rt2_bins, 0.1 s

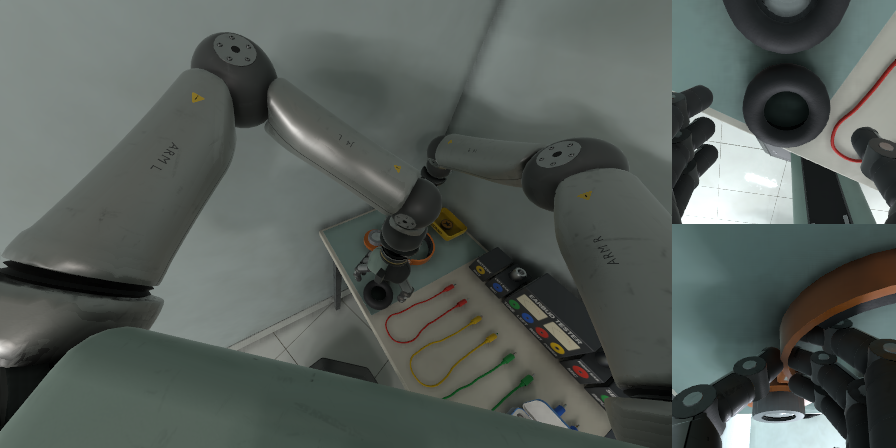R 613 -104 26, -34 30 -89, -66 -75 0, 0, tips 0 -8 144, 23 14 143, 0 8 146, -23 9 145. L 381 -57 73, -1 1 -100, -47 -88 0, 95, tips 0 57 145, 23 -55 147, 0 -56 147, -23 -55 147. Base. Camera 128 14 626, 60 12 -79, 19 -98 0

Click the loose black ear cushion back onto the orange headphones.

0 128 128 128 128 128 128 255 128 128 128 128 128 128 128 128 128 128 128 128 128 128 128 128 128 128 60 128 128 128 128 128 128 128 128 128 128 128 128 128 128 128
